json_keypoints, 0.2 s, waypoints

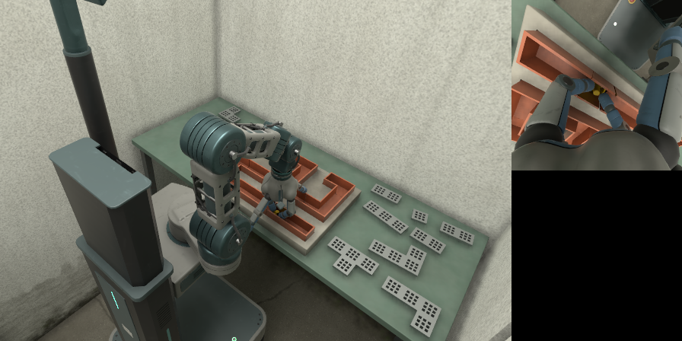R 258 -169 57, 5 -1 -100, 17 99 0, 18, tips 0 -19 158, 120 0 142, 0 18 157, -120 0 142. Base. Camera -384 -527 857, 61 43 -66, 62 -78 6
{"arm": {"points": [252.2, -168.1, 177.2, 254.9, -187.5, 57.3, 261.4, -150.1, 57.4], "thumb": [0.0, -18.6, 157.7], "index": [120.0, 0.0, 141.6], "middle": [0.0, 18.4, 157.4], "ring": [-119.8, 0.0, 142.0]}, "base": [0.0, 0.0, 0.000]}

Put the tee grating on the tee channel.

{"arm": {"points": [252.1, -168.0, 177.2, 254.7, -188.0, 57.3, 261.3, -149.5, 57.4], "thumb": [0.0, -18.5, 157.8], "index": [123.8, 0.0, 138.6], "middle": [0.0, 18.4, 157.5], "ring": [-123.8, 0.0, 138.0]}, "base": [0.2, 0.0, 0.000]}
